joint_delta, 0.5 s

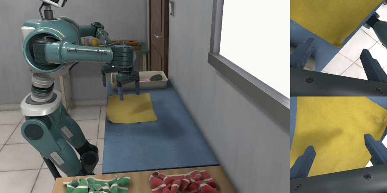R joints 89 20 -102 109 -99 80 -33, 382 -31 911, 6 -3 -100, -84 -55 -4, 91. L joints 83 63 -104 137 73 -81 10, 293 220 898, -1 3 -100, -92 -40 -1, 85. Torso joints 418. Base. Camera 324 -1369 1428, 9 93 -37, 99 -11 -2

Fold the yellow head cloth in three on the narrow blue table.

R507435508415505495362506 L512472509500535482743511 T498
